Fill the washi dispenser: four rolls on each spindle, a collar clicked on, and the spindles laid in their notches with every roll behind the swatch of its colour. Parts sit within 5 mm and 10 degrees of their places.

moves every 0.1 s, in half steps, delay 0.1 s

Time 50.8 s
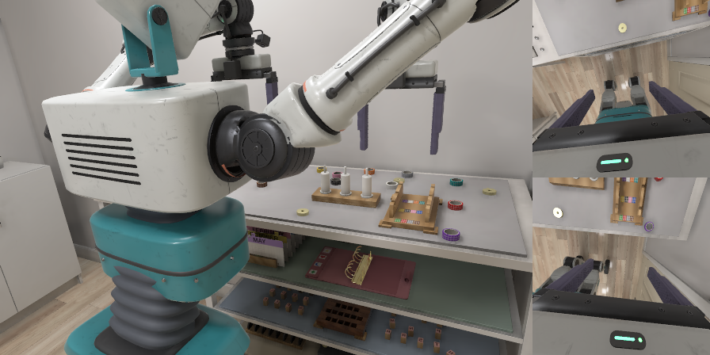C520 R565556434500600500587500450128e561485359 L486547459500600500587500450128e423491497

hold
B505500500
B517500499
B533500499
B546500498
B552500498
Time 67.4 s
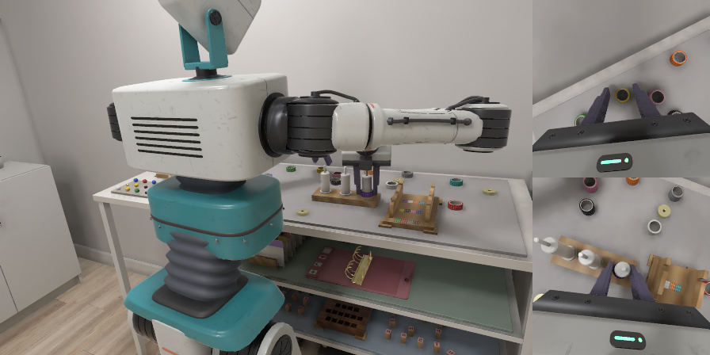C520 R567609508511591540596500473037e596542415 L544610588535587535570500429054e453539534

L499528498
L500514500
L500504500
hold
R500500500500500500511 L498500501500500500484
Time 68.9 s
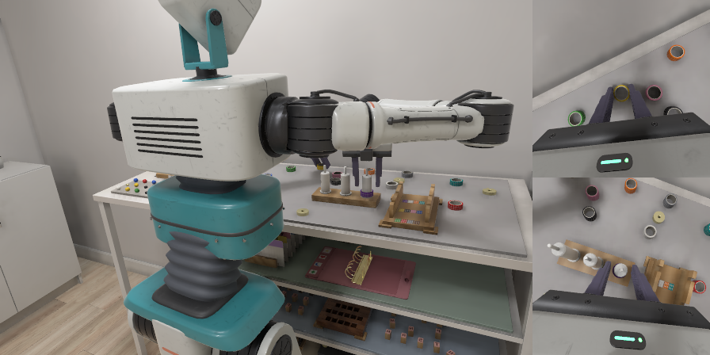C520 R568597509512591541596500472048e596538415 L544607581536586536570500429036e449535536

R538442539500510500500 L494442418
R560488558500516500500 L493444416
R568530567500518500500 L495444415
R567554565500520500505 L495442415
R563562560500518497500 L494442413
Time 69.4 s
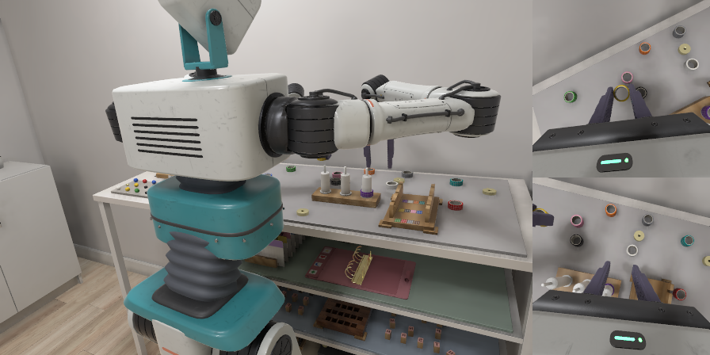C520 R583596523516591538591501459053e594537426 L542591558536586536570500429036e443522538

R560560555500516497500 L494444413
R547550545502514499500 L495446412
R533536533503510498500 L496450409
R519518516 L495466405
R506506505502502499500 L495490408
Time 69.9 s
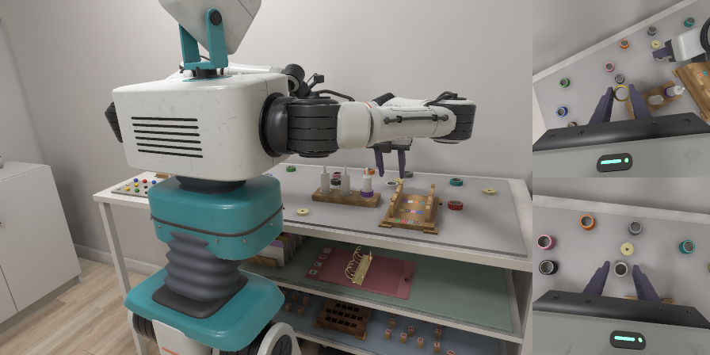C520 R594607534521591536586500449053e591542435 L540578536536586535570500429036e445513535

L496532434
L497566462
L498570484
L501550494
L500526500
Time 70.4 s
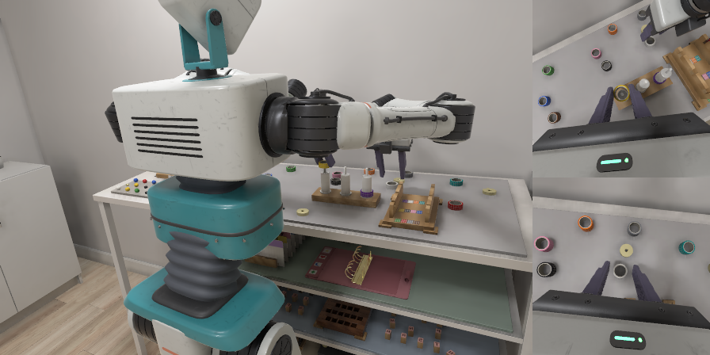C520 R595607534522591536586500449053e590542435 L539590523535587535570500429036e450515533

L500508500e502498499
hold
hold
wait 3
L498502501
L498506501
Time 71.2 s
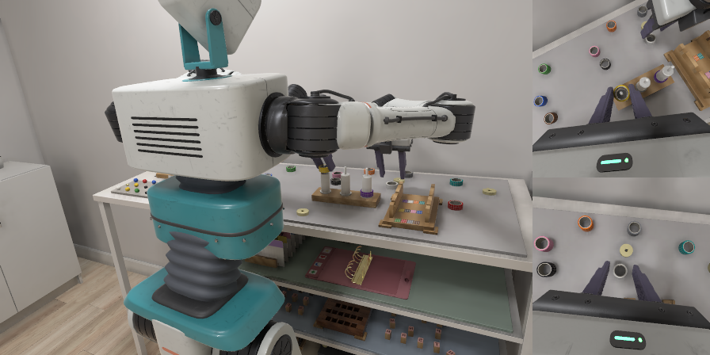C520 R595607534522591536586500449053e590542435 L539592523535587535570500429036e451516533

L500514500
L500522500
L500532500
L500540500
L500546500
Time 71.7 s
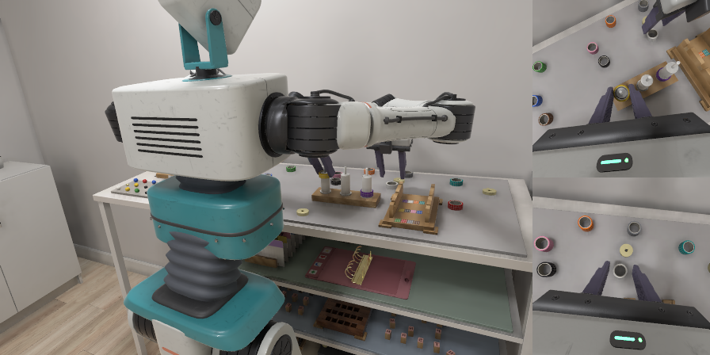C520 R595607534522591536586500449053e590542435 L539598523535587535570500429036e451519534

L500548500
L500542500
L500530500
L500516500
hold
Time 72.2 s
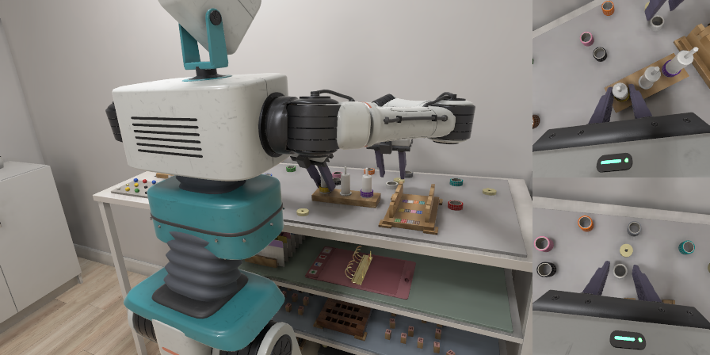C520 R595607534522591536586500449053e590542435 L539609523535587535570500429036e453525534

hold
R500516500
R500534500
R499538498
R499530498
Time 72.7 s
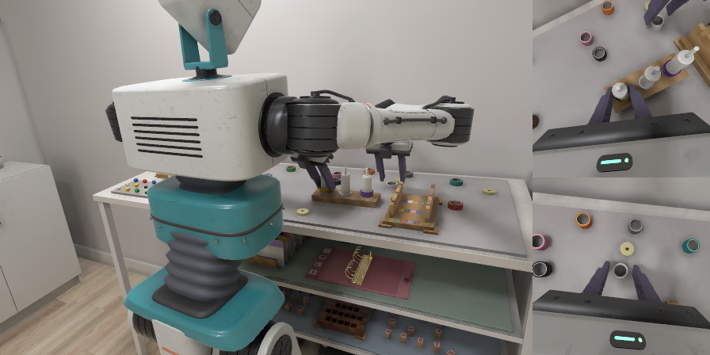C520 R595612534522591536586500449053e590544435 L539609523535587535570500429036e453526534

R500518500
R500506500
hold
R500500500500500500481 L500500500500500500512
hold
hold
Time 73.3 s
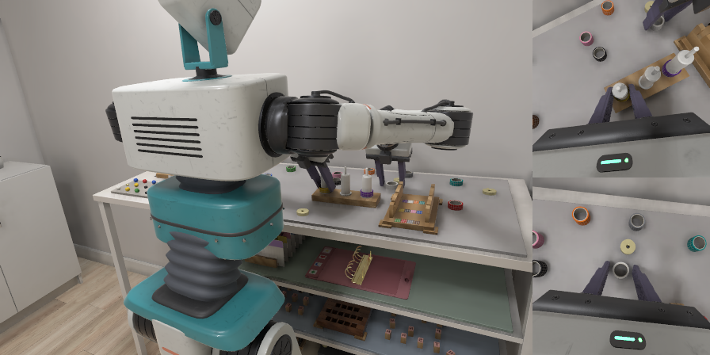C520 R595615534522591536586500449053e590546435 L539609523535587535570500429036e453526534

hold
hold
hold
R500494500 L500496500
R499474498 L500472500
R498448497500498500500 L501444502
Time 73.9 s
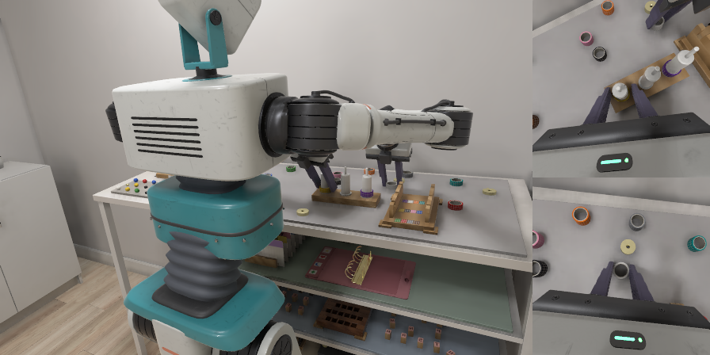C520 R595615534522591536586500449036e590545435 L539608523535587535570500429048e453525534

R487426489500496500500 L502420506500502500500
R478416479498494501500 L507412517498504501500
R465416466500492500500 L519442543495510506500
R453426455500488500500 L529484568493516510503
R445438448498484501500e515468459 L532528575493520510500
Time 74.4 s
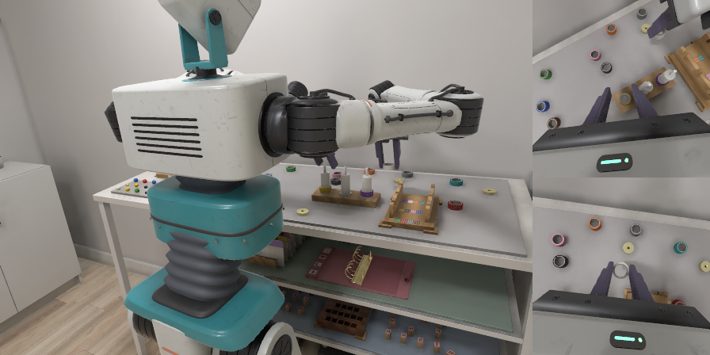C520 R590595529520590538588500453036e593537431 L541590528535588532567500426048e449516534

R439448443498482501500 L533556573491520509505
R434456437498482501500 L532566571493518507500
R434468437498482501500 L528562566496516508500
R445506448498484501500 L523550552497514507500
R461544464498488501500 L517534537498510504500
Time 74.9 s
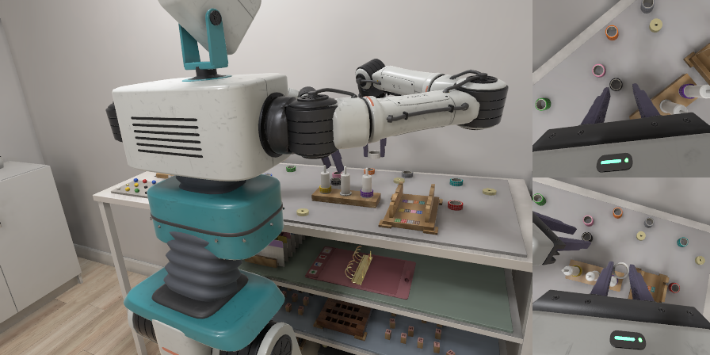C520 R573581513514590540595500468036e596531419 L550603548531593519553500415053e455529533

R479556481 L509518519
R493546493
R499526498
L500500500500500500500
hold
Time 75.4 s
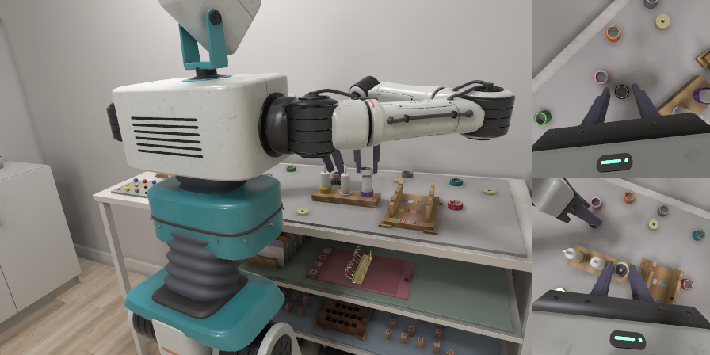C520 R567592508512591541596500473036e596536416 L552607552530594517549500413053e458533531

hold
hold
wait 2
R500504500
R498508501
R498516501
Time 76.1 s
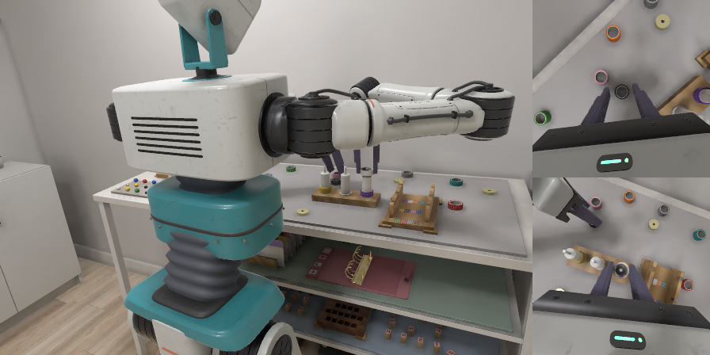C520 R567593508511591540596500473036e596536416 L552607552530594517549500413053e458533531

R500522500
R502534499
R502546499
R500546500
R500538500
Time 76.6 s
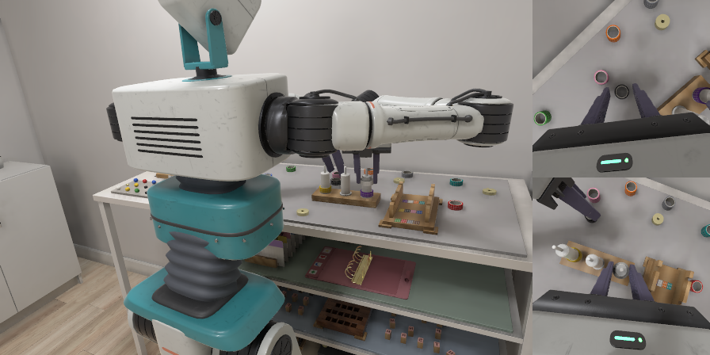C520 R567601508511591540596500473036e596539415 L552607552530594517549500413053e458533531

R500520500
R500506500
hold
hold
L501518502
L501534502
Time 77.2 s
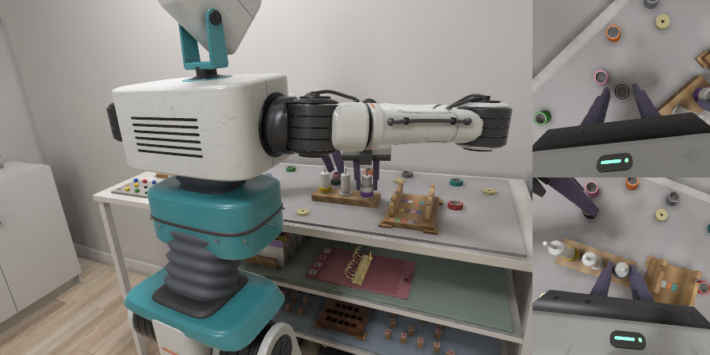C520 R567605508511591540596500473037e596541415 L552608552530594517549500413053e458533531

L500538500
L500530500
L500518500
hold
hold
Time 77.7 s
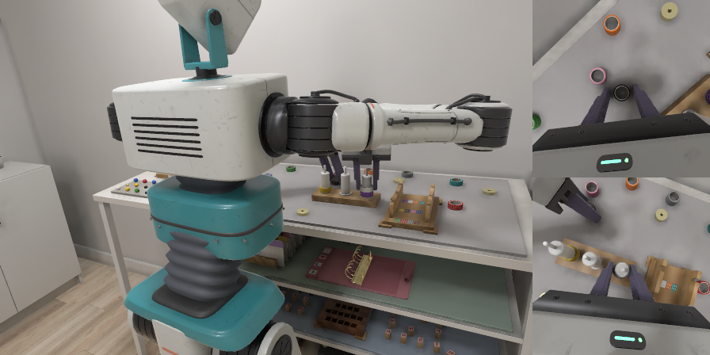C520 R567605508511591540596500473037e596541415 L552615553530594517549500413053e459538530

R500500500500500500511 L500500500500500500481
hold
hold
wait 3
R501496502 L500496500
R507476510502500499500 L500474500
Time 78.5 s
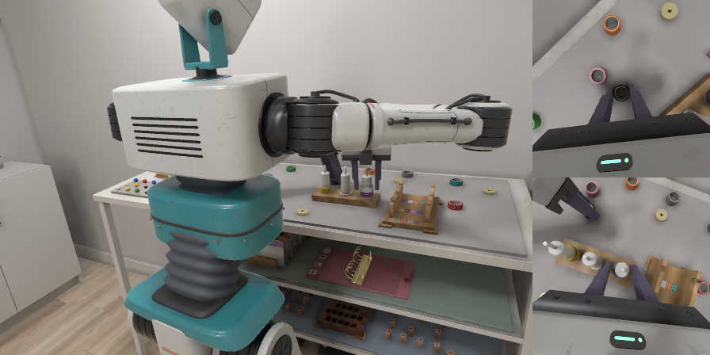C520 R567605508511591540596500473048e596541415 L552615553530594517549500413036e459538530

R514454522502502499500 L499446498
R534456547504508499500e498480524 L497422492
R556472570508510497503e494484536 L494410485
R574488575508512497500e493496535 L487408472
R583492571508512497504 L481414457
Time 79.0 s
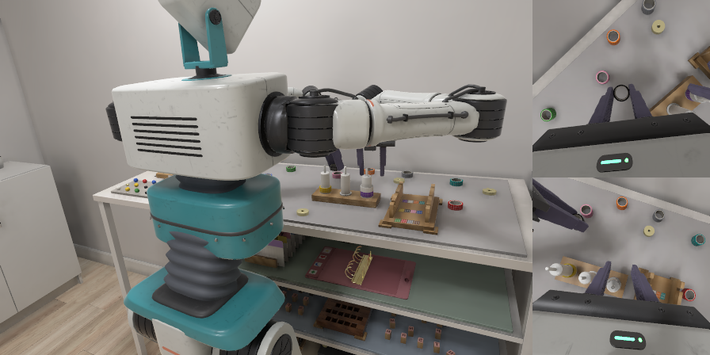C520 R577596521515589543595500468048e595538423 L551597550530594517549500413036e456526532

R582496572508512497500 L474428440
R573500580509512496505 L468446425
R561502591508512494500 L464462417
R546502598508512494500 L463478415
R531502601509512496500 L469516431
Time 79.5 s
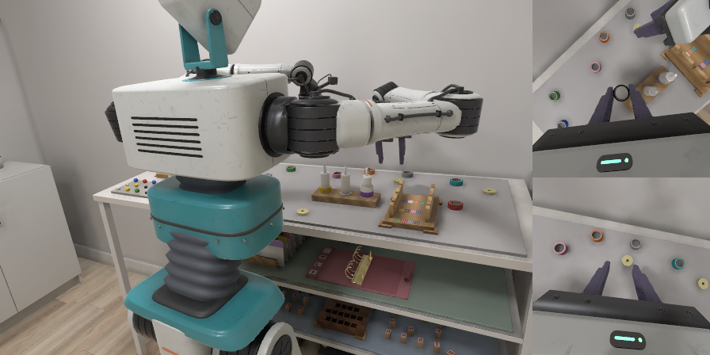C520 R596596540522586546591500458053e591539434 L544581533530594517549500413036e449516534

R520502596509512496500 L480552452
R510504579506510495500 L491560474
R504502556505506496500 L497548492
R501500529 L499526498
hold
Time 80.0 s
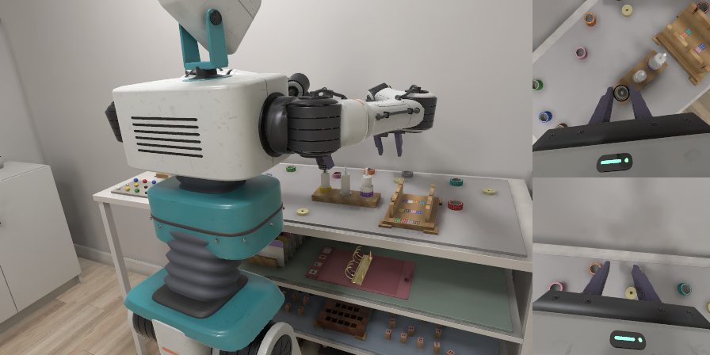C520 R601596563529583549586500450053e579539455 L539591522530594517549500413036e448518535

hold
hold
hold
hold
hold
L500504500
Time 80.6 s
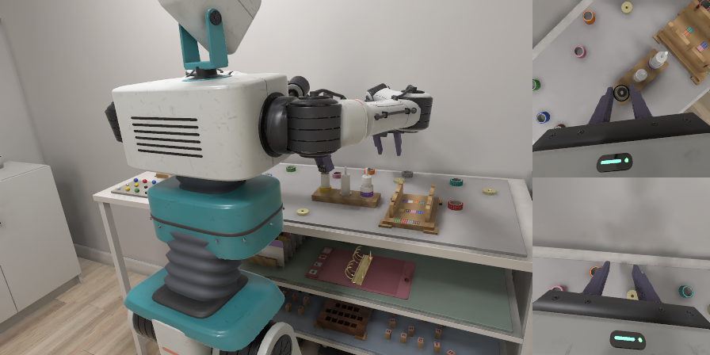C520 R601596564529582549586500449053e578540456 L539592522530594517549500413036e448519535

L502510499
L502516499
L500522500e506504498
L500534500
L500544500
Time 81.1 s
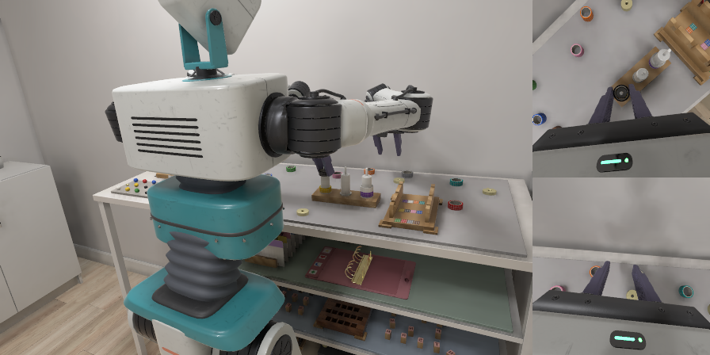C520 R601596564529582549586500449053e578540455 L539596522530594517549500413036e449520535

L500546500
L500538500
L500520500
hold
hold
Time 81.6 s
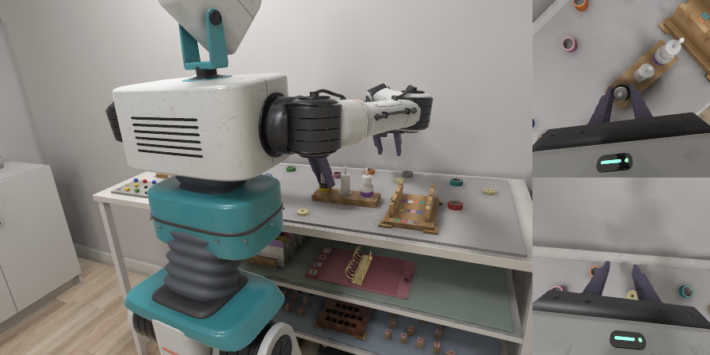C520 R601596564529582549586500449053e578540455 L539606522530594517549500413036e450525535

hold
L500500500500500500512
hold
hold
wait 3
R492506506 L500484500
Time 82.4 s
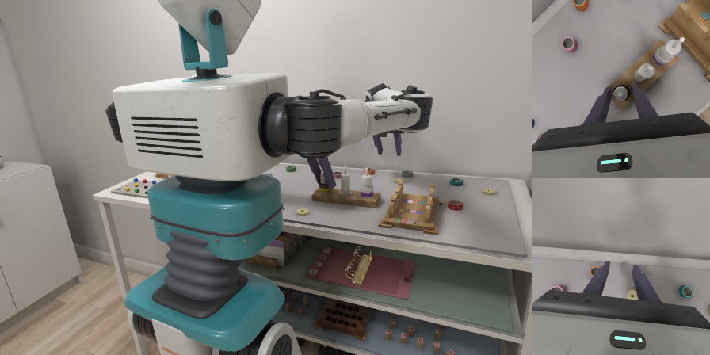C520 R601596564529582549586500449053e578540455 L539606522530594517549500413048e450525535

R475518516 L500458500
R454530526 L498430504
R443538534 L495410511500498500500
R445538533 L492404526500494500500
R458530523 L485412548500490500500
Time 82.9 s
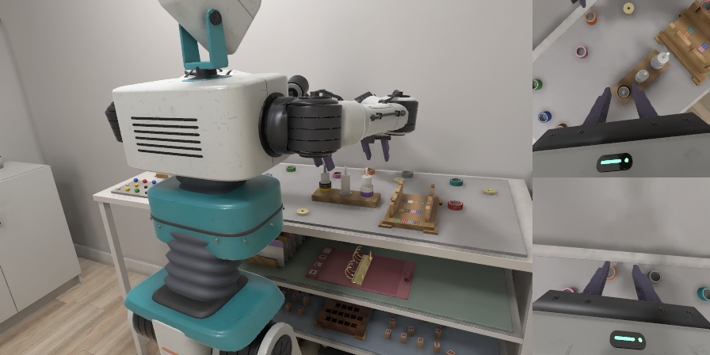C520 R591603570529582549586500449053e572542461 L538589524530594517550500414048e448518535

R475516513 L479440570500486500500
R490506507 L472478587500484500500
L467512598501482502503
L467536598501480502500
L469546594500480500500
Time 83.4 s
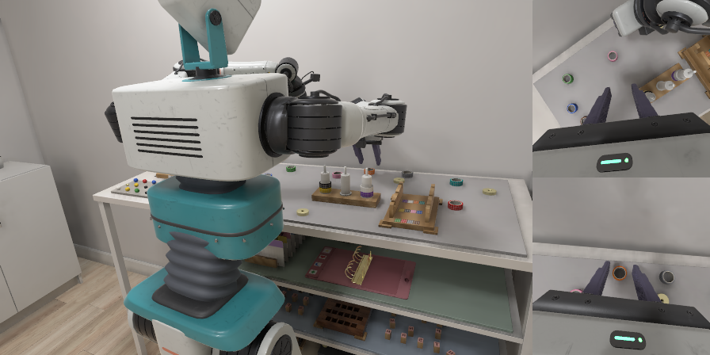C520 R586607573529582549586500449053e568544465 L531580546527594521562500422048e439514538

L468548592500482500500
L469550594502482499500
L469548594502482499500
L468548592500482500500
L468548592500480500500
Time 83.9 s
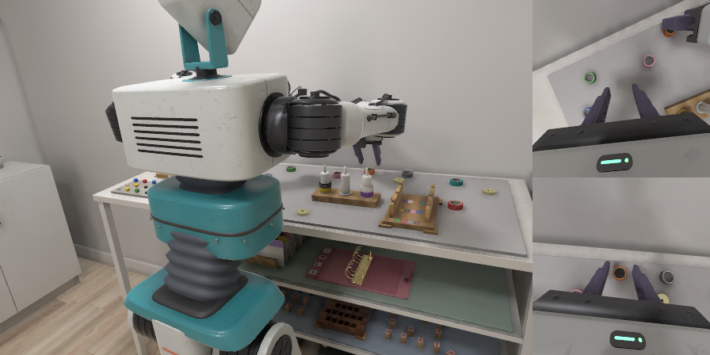C520 R586607573529582549586500449053e568544465 L523594572523594525575499434051e434523541

L471546590502480499503
L472544587503482500500
L475538575503486500500
L481528556502490499500
L490516534502494499500
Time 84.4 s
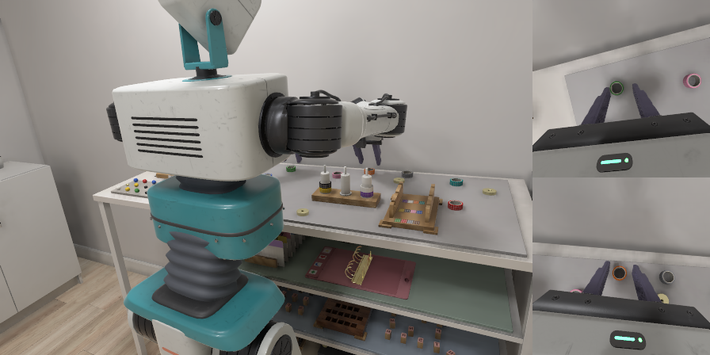C520 R586607573529582549586500449053e568544465 L515606595518594529585500447054e437532541

L497506512
hold
hold
hold
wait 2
R499518498
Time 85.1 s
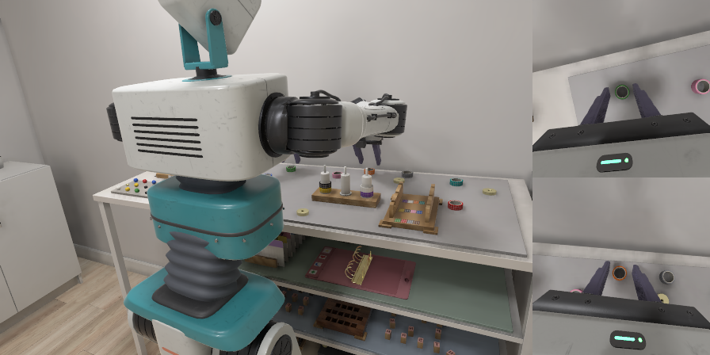C520 R586607573529582549586500449053e568544465 L514607598518594530586500449054e438533541

R499536498
R497540500
R498530501
R500518500
hold
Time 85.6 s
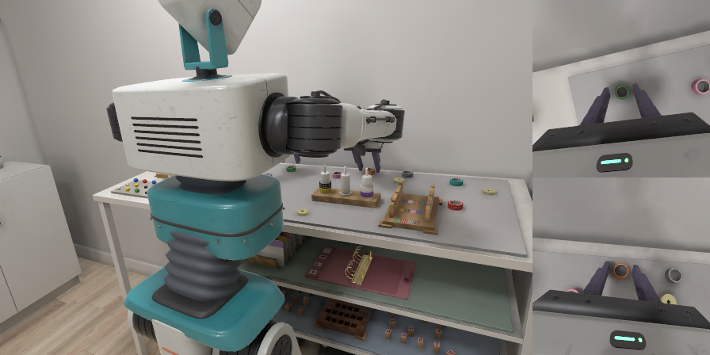C520 R586614573529582549586500449053e566548465 L514607598518594530586500449054e438533541

hold
R500498500500500500482
hold
R500500500
hold
hold
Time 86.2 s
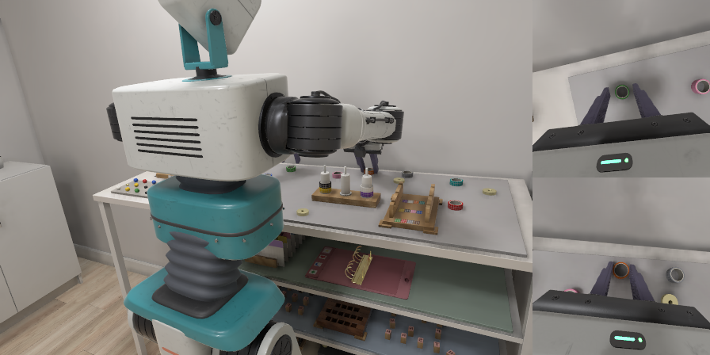C520 R586615573529582549586500449037e566548465 L514607598518594530586500449054e438533541

hold
R499496498
R495480486
R493460470500496500500
R487448445500494500500
R482442427500492500500
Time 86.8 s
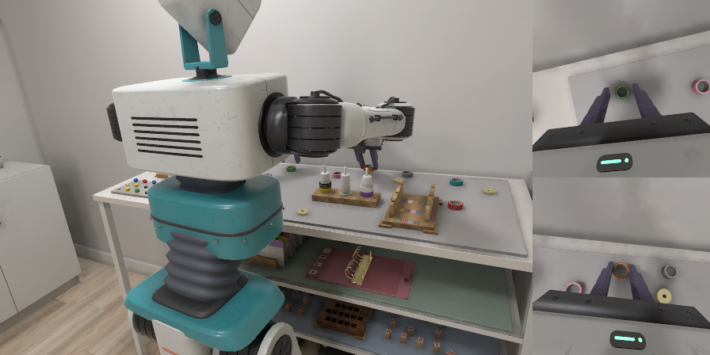C520 R584609568528582550587500451037e571546461 L514607598518594530586500449054e438533541

R477442418500490500500
R476442416498490501500
R476444416498490501500
R476444416498490501500
R475444414498490501500
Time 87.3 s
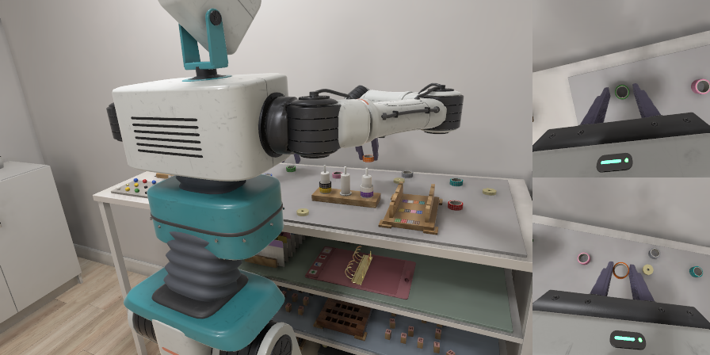C520 R578593545524581553591500459037e588538442 L514607598518594530586500449054e438533541

R476442416498490501500
R477446413498490501500
R475450412498490501500
R474466410498490501500
R474490410498490501500
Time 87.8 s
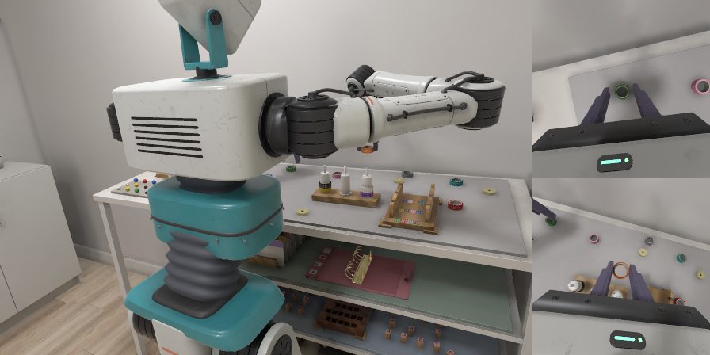C520 R571578521519581555595500468037e595532422 L514607598518594530586500449054e438533541

R481530432498492501500
R488566459498494501500
R495570484
R499552496 L500500503
R499528498
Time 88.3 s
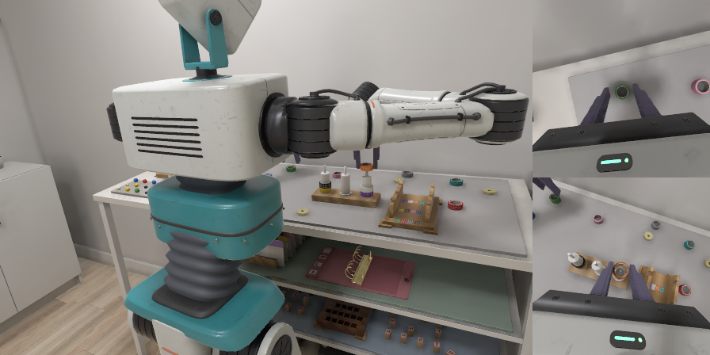C520 R567589508515582556596500473037e597536408 L514607598518594530586500449054e438533541

hold
hold
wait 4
R501502502
R501506502
R500514500
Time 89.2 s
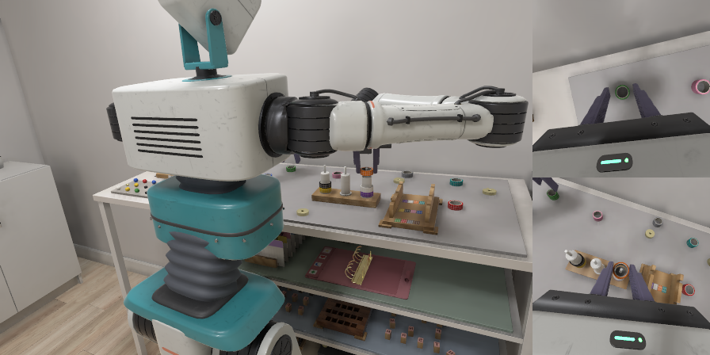C520 R567592508515582555596500473037e597537407 L514607598518594530586500449054e438533541

R500522500
R500528500
R500532500
R500528500
R500522500
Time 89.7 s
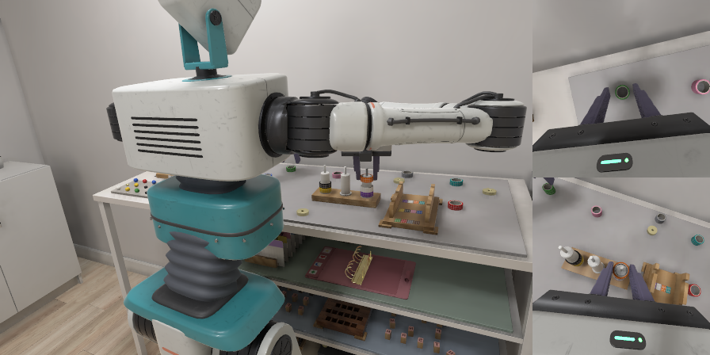C520 R567598509515582555596500473037e597540408 L514607598518594530586500449054e438533541

R500512500500500500497
hold
hold
hold
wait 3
L502518499
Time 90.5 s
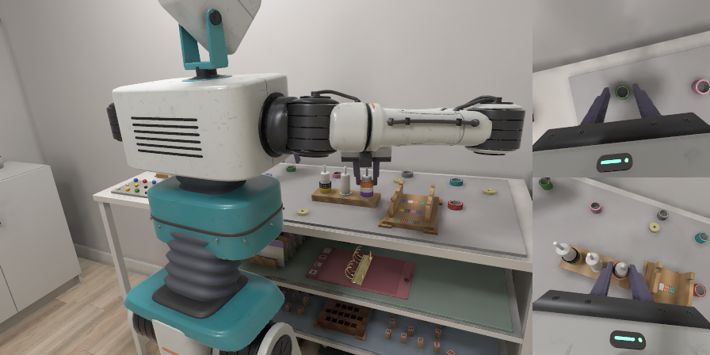C520 R567601509515582555596500473037e597541408 L514607598518594530586500449054e438533541

L502534499500498500497
L502538499
L500530500500500500500
L500520500
hold
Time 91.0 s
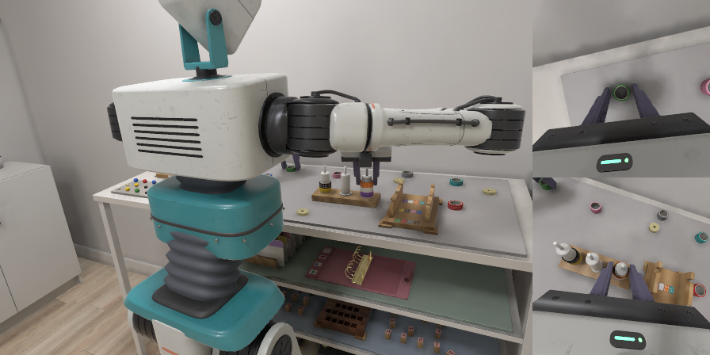C520 R567601509515582555596500473037e597541408 L514615598517594529586500449051e439537540

hold
R500500500500500500511 L500498497500500500483
hold
L498500501
hold
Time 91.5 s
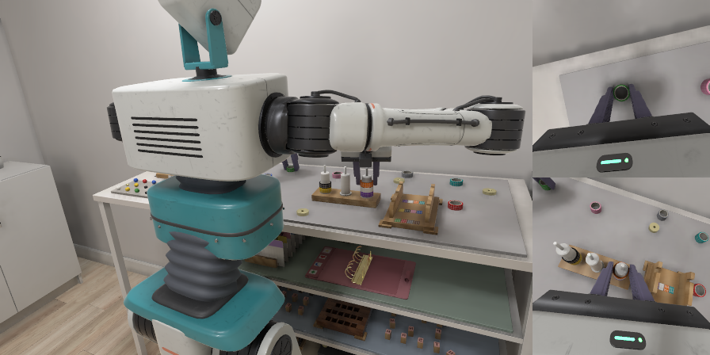C520 R567601509515582555596500473038e597541408 L514615598518594530586500449036e439537540

hold
hold
R500496500 L502496499
R500474500 L504472492500502500500
R503448500 L510446483500508500500
R512424503500502500500e500486500 L519434459500516500500e488456504
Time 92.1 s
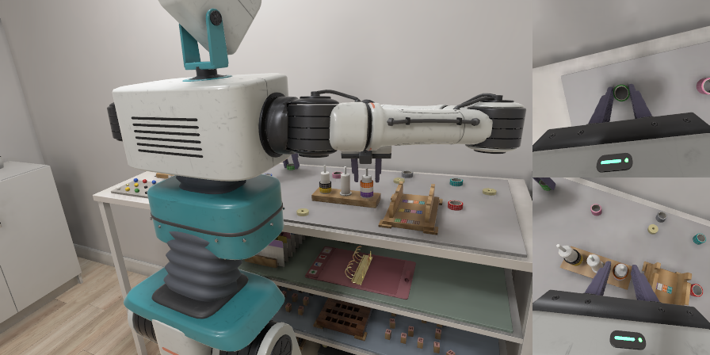C520 R567597509515582555596500473048e597540408 L515611597518594529585500448036e439536540

R527416507498506501500e502462503 L532436432500524500500
R556436516498510501500 L542446415500530500500
R581460523497516500500 L545456408498534501500
R592490527498518501500 L549460405498534501500
R594516528498518501503 L550468402498534501500
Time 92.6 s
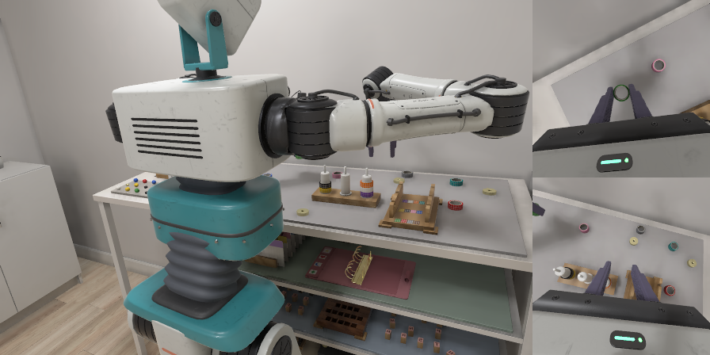C520 R582581513520583552593500464048e597533408 L525596576525594524569500427036e436526541

R596534527497518500500 L547468402500536500500e517476493
R594540528497518500500 L547468402500536500500e520476490
R592542527498518501500 L546468403498536501500
R592542525498518501504 L547470402497536500500
R593542526497518500500 L547470402499536498500
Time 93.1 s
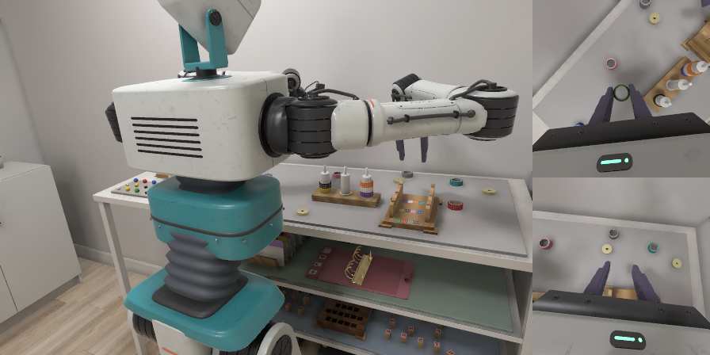C520 R608590520526585546586501449052e597535413 L538587548531594514541500409036e441521538

R592542527497518500500 L547470402500536500500
R592542527499518498500 L549476400498534501500
R592542525500518500500 L547488402498534501500
R589540524498518501500 L541516413499532498500
R582536524497516500500 L531544433499524498500
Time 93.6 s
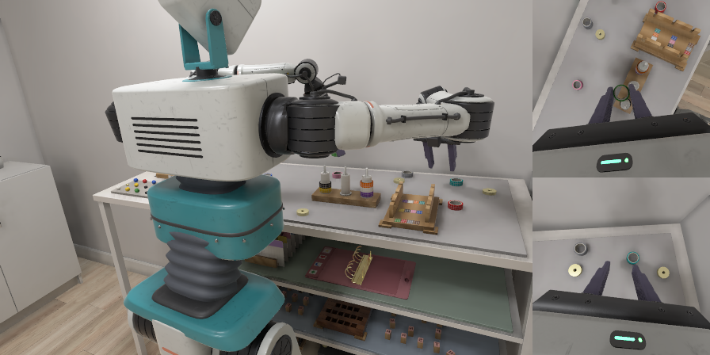C520 R633601527532586539576501435052e594539426 L551581521534594503508500400036e453518533

R564530520499512498500 L516552464500514500500
R544522513500508497500 L505546489
R523510508500506497500 L500528497
hold
hold
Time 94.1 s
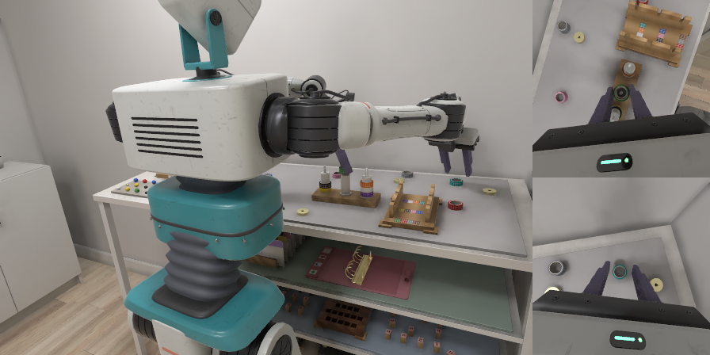C520 R646607531535587535570500428052e588542440 L554592514534594500499500400036e458524531

hold
hold
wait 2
L500502503
L498506504
L497514502
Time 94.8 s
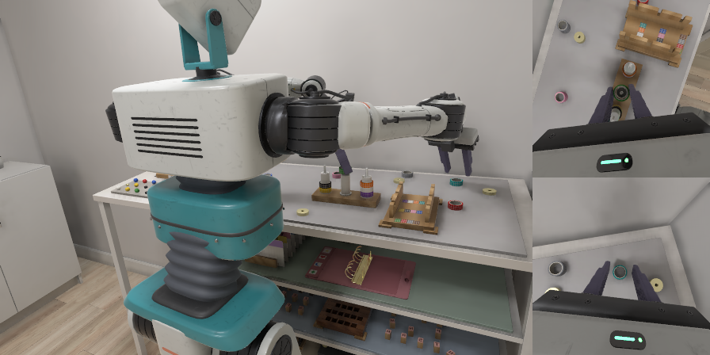C520 R646607531536587535570500428052e588542440 L554592514534594500499500400036e458525531

L500522500
L500532500
L500542500
L500546500
L500550500
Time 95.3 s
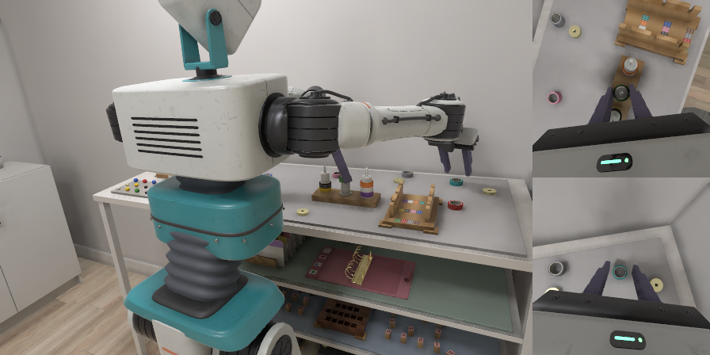C520 R646607531536587535570500428052e588542440 L554601514534594500499500400036e458528531

L500542500
L500530500
L500514500
hold
hold
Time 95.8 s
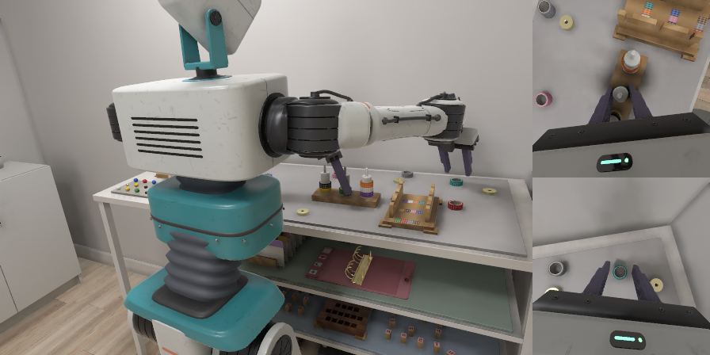C520 R646607531536587535570500428052e588542440 L554609514534594500499500400036e459533531

hold
R500518500
R500534500
R499538498
R500532497
R502518499
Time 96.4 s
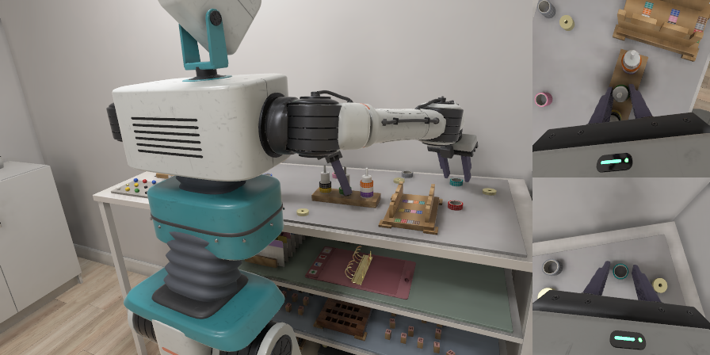C520 R646612531536587535570500428052e587545441 L554609514534594500499500400036e458533531

R500506500
hold
R500500500500500500483 L500500500500500500512
hold
hold
